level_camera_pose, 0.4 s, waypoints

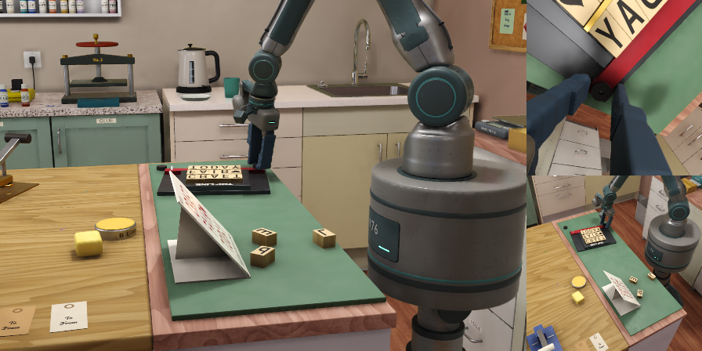R -21 378 1667, -11 98 18, -48 -21 85, 34. Base. Camera 429, 0 24 97, 100 0 0
R495595667489598518452479585034 B500500500

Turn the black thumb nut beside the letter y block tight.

R493595665481598509411479540034
